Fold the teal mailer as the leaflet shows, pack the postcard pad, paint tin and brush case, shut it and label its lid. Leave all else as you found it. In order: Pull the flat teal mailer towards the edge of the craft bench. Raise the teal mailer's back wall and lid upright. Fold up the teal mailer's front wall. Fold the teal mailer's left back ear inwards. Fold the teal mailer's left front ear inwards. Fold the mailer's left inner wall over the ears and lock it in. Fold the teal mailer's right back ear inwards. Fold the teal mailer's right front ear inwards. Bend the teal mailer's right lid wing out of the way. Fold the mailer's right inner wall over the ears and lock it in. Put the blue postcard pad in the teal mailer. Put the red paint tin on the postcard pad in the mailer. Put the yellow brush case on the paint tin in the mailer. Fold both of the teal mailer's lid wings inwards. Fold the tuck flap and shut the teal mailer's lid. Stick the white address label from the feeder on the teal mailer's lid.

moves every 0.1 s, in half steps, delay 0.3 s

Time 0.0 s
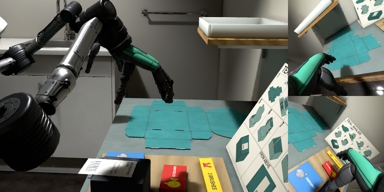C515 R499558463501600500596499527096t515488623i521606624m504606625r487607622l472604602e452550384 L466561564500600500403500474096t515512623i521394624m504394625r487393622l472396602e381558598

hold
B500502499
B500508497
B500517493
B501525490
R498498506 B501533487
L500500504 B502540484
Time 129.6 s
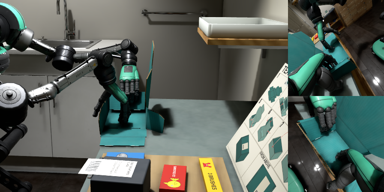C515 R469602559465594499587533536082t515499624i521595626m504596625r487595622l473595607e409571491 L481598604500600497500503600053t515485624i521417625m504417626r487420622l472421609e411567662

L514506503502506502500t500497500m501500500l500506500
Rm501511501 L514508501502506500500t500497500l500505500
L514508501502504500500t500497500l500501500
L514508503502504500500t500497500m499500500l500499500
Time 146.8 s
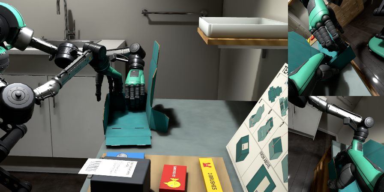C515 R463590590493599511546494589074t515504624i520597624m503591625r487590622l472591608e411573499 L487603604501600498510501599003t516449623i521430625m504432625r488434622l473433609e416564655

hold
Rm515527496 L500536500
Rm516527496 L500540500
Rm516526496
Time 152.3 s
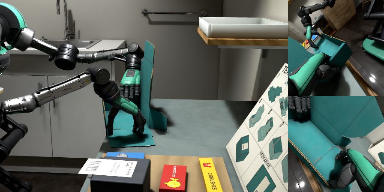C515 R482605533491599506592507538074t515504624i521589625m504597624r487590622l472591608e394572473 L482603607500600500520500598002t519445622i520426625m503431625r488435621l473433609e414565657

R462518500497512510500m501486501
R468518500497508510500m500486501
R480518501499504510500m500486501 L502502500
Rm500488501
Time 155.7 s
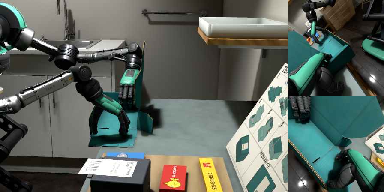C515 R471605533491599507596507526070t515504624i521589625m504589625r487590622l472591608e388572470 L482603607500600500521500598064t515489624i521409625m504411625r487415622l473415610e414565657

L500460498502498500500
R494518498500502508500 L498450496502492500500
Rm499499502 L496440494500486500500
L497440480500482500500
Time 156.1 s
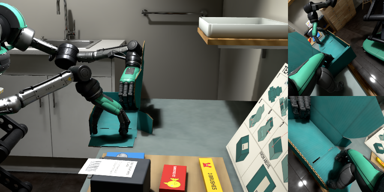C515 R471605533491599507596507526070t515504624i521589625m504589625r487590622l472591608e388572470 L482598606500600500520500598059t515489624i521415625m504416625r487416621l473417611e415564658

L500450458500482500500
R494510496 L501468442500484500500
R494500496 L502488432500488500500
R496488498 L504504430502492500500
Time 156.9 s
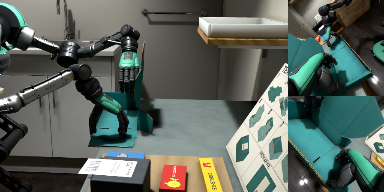C515 R470604533489599506596509525070t515504624i521589625m503589627r487590622l472591608e389572469 L481584591500600501502499600058t515489624i521416625m504416625r487416621l473417611e417562654

R529486444521506489500m501501499 L498564494
R539492446522504493500 L498562498
R549494451522502499500 L498560500
R556500463518500503500 L500550502
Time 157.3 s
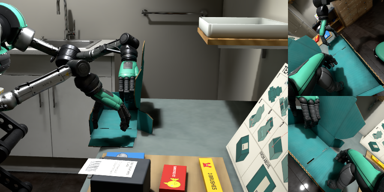C515 R474598526495598516597502522070t515504624i521589625m503589626r487590622l472591608e384568464 L481594583500600501501499600058t515489624i521416625m504416625r487416621l473417611e416567649

R561506479510500501500 L500536502
R562512498 L500526502
R558520507500502500500 L500528502
R543522511 L500532502i500500501
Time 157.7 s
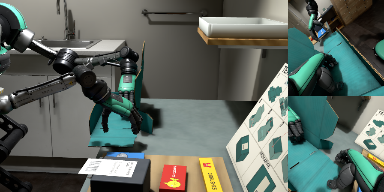C515 R483597517495595529598499521070t515504624i521589625m504589625r487590622l472591608e385569465 L481605583500600501501499600058t515489624i521416625m504416625r487416621l473417611e414570649

hold
L500532504m500498501
hold
Lm500498501
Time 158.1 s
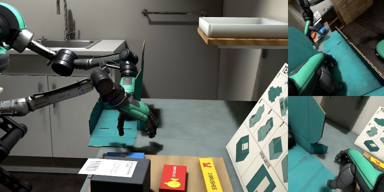C515 R495601518495595531598499521070t515504624i521589625m504589625r487590622l472591608e395571473 L481606582501600499501501600058t515490624i521418625m504418625r487416621l473417611e414570648

Li499498500m500497501
R506502498 Li499497501
R508502496
R508502498 Lt501498501
Lm500497501
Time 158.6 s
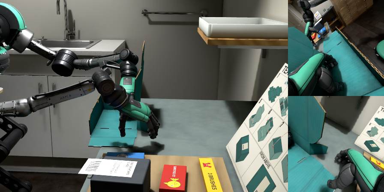C515 R495601518495595531598498521070t515504624i521589625m504589625r487590622l472591608e394571473 L481606582501600499501501600058t515491624i521418625m504418625r487416621l473417611e414570648

Lm499497501
Li499496500
R506504502
R523510519502500500500 L500534504m500497501
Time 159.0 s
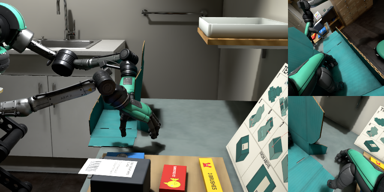C515 R495601518495595531598498521070t515504624i521589625m504589625r487590622l472591608e395571473 L481606583501600499501501600058t515490625i521418626m504417625r487416621l473417611e414570648

R540516538504500502500 Lt501499500
R537518552506500502500 Lm500496501
R521516557508500502500 Li499496500
R505514554510500503500 Li499496500
R495512548510500503500 Lt501499500i499496500
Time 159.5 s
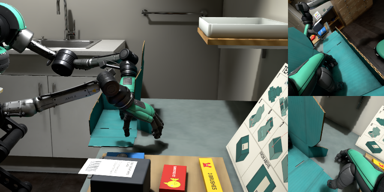C515 R499602522495595532598498521070t515504624i521589625m504589625r487590622l472591608e399571477 L481606583501600499501501600058t515490625i521418626m504417625r487416621l473417611e414570648

R482512531504500504500
R471510512500500506500 Li499495500
R468506498494500504500
R469504490490500501500
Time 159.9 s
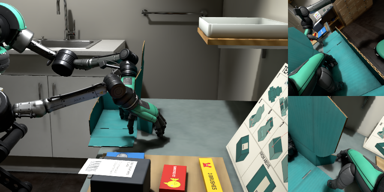C515 R500605535493592539598499521070t515504624i521589625m504589625r487590622l472591608e401574482 L481606583501600499501501600058t515490624i521417625m504417625r487416621l473417611e414570648

R469502484488500501500
R469500482488498499500
R469498486490500499500
R466498492492502500500 Lt501500500
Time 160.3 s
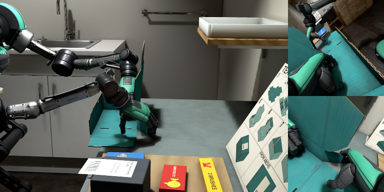C515 R492605534492594534598501520070t515504624i521589625m504590625r487590622l472591608e396575478 L481606583501600499501501600058t515489624i521417625m504416625r487416621l473417611e414570648

R464498500492504498500
R464496506492510496500
R465496514490512493500e477496481
R467496520488512493500i501499500
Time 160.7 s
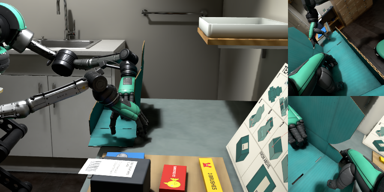C515 R484604531494596527598501519071t515504624i521590625m504590625r487590622l472591608e390574472 L481606583501600499501501600058t515489624i521417625m504416625r487416621l473417611e414570648

R469498524492510492500
R472498528498506492500i501498500 Lt502500501
R478498535504502494500
R484498539510500497500i500498500
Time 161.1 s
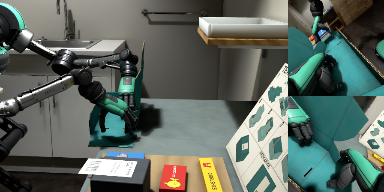C515 R477603534500598521599497512071t515504624i521590625m504590625r487590622l472591608e386574470 L481606583501600499501501600058t515490624i521417625m504416625r487416621l473417611e414570648

R491498544512498499500
R499498546512494501500 Li500495500
R507500545510492503500
R518504543508494502500
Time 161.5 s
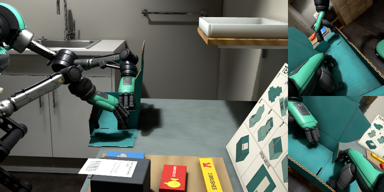C515 R472602541506597523599492508070t515504624i521589625m504590625r487590622l472591608e383576470 L481606583501600499501501600058t515489625i521417625m504417625r487416621l473417611e414570648

R526508540506496500500i500501500 Lm500497502
R532512534504496500500
R535510524
R533510518
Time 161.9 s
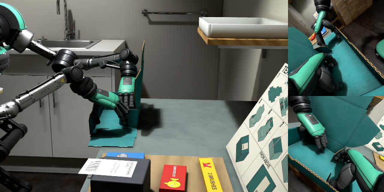C515 R473601552504595531599491512069t515504624i521588625m504590625r487590622l472591608e388580477 L481606583501600499501501600058t515489625i521417625m504417625r487416621l473417611e414570648

R523506511 Lt501500500
Rm500501500
Rm500502500
Li500497500
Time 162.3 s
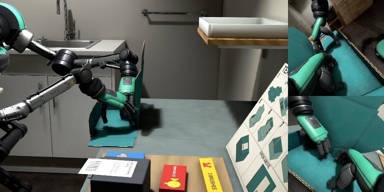C515 R478603557504595532599491513069t515504624i521589625m504588625r487590622l472591608e392581482 L481606583501600499501501600059t515490625i521415625m504417625r487416621l473417611e414570648

R502502498500498502500m500503500 Lm500496502
R487500487
R472496472500500502500 Lt501499500m499495502
R468494458496504500500 Li500498501
R475494452492506500500 Li500499501
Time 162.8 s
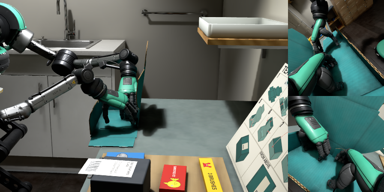C515 R478603557504595532599491514069t515504624i521589625m504589625r487590622l472591608e391581480 L481606583501600499501501600059t515490624i521415625m504417625r487416621l473416611e414570648

R491500451490506501500m500499500
R505508452490506501500 Li500499500m499495501
R509508448486504503500 Li500500499
R507502446480500505500
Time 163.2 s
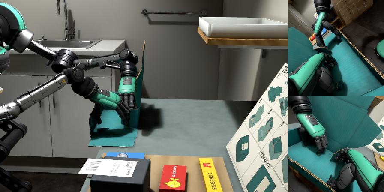C515 R472601548506596528599491511070t515504624i521589625m504590625r487590622l472591608e385578473 L481606583501600498501502600059t515490624i521415626m504417626r487416621l473416611e414571648

R495488448471488512500 Li500501500
R481478453465476520500
R465478450471470520500 Li501502500
R453484443481468517500 Li501502500l500498499
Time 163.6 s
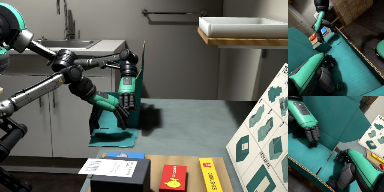C515 R472602538505598519599493509070t515504624i521589625m504590625r487590622l472591608e384575470 L481606583501600499501501600059t515490624i521415625m504417625r487416621l473416611e414570648

R441490441491472514500 Lm499495502l499497499
R433496448495476512500e441436443 Li501503501
R430502470497480512500
R430506492497484510500 Lm499494502
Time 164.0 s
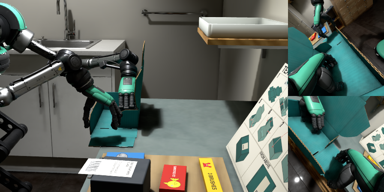C515 R462597524490599497594510531070t515504624i521589625m504589625r487590622l472591608e381564460 L481606582501600499501501600059t515490624i521415625m504417625r487416621l473417611e414570648

R433512508497488510500 Lt501498500i501503500
R437518516498492508500
R456518530 Li501504500m499493502
R476518543500502502500 Lt501497501
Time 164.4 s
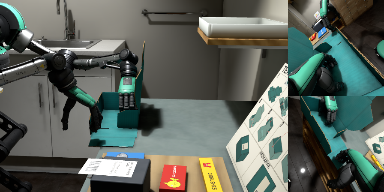C515 R448597518485599493589517543070t515504624i521589625m504589625r487590622l472591608e373554453 L481606582501600498501502600059t515491624i521415626m504417625r487416621l473417611e414570648

R491518548502508500500 Lm498493502
R501516546502514496500
R516514535505524490500 Li500504500
R529512524507530484500 Lm498493502
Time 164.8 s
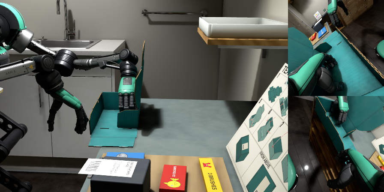C515 R438600524482598491587520545070t515504624i521589625m504589625r487590622l472591608e371553452 L481606582501600499501501600059t515491624i521416625m504417625r487416621l473417611e414570648

R537512512505528484500
R542508504503520486500 Lt501497500m499492502
R544502499502508494500
R544496499500494500500 Li500505500
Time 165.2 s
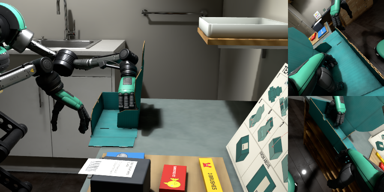C515 R440603532488599497594512531070t515504624i521589625m504589625r487590622l472591608e373562457 L481606582501600499501501600059t515490625i521416625m504417625r487416621l473417611e414570648

R546494501500488502500
R546494507500488504500
R543494515500488504500
R541494522500490502500
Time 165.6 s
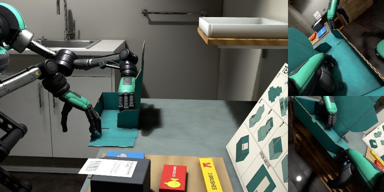C515 R448603533494600499597506525069t515504624i521589625m504589625r487590622l472591608e376566460 L481606582501600499501501600059t515490625i521416625m504417625r487416621l473417611e414570648

R534492532500494500500i500501500 Lm499491502
R530492538500496500500
R522494543
R513496547i500501500 Lt501496500
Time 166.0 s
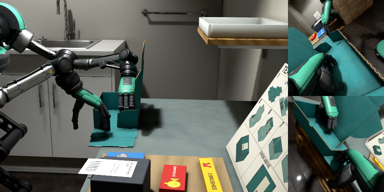C515 R457601536492600498594508533069t515504624i521588625m504589625r487590622l472591608e385570467 L481606582501600499501501600059t515490625i521416625m504417625r487416621l473417611e414570648

R503500548 Li500506501
R495502546i500501500 Li500506500
R488506541
R480508537 Lm499491501
